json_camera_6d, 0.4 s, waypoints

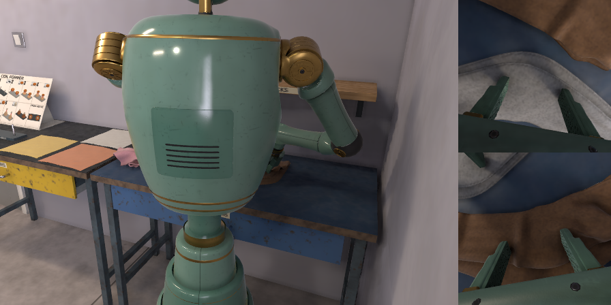R 132 82 1417, -29 72 63, 77 -21 60, 69. L -24 64 1460, -2 93 37, -77 22 -60, 69. Base. Camera 1390, 2 -93 -36
{"right": {"position": [0.132, 0.082, 1.417], "rotation": [-0.565, -0.659, 0.496, 0.773, -0.214, 0.597], "gripper": 0.069}, "left": {"position": [-0.024, 0.064, 1.460], "rotation": [0.636, 0.293, -0.714, -0.772, 0.219, -0.597], "gripper": 0.069}, "base": [0.000, 0.000, 0.000]}

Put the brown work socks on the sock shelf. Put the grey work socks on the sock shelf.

{"right": {"position": [0.131, 0.085, 1.420], "rotation": [-0.565, -0.659, 0.496, 0.774, -0.214, 0.597], "gripper": 0.069}, "left": {"position": [-0.024, 0.069, 1.462], "rotation": [0.637, 0.289, -0.714, -0.771, 0.220, -0.598], "gripper": 0.069}, "base": [0.000, 0.000, 0.001]}
